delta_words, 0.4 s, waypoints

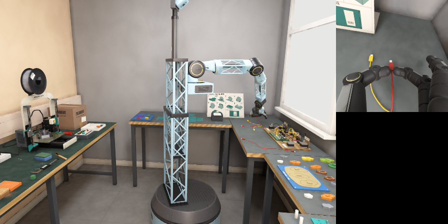R 937 566 2380, 17 68 71, 99 -12 -12, 4, tips 0 -15 158, 30 97 175, 0 12 160, -30 98 175. Base. Camera 635, 0 21 98, 100 0 0

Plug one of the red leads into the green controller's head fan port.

R left 27 up 70 near 27 tipnear 8 ccw 3 tipleft 1 close 4t500512493i500500499m500483490r500501500 B500500500
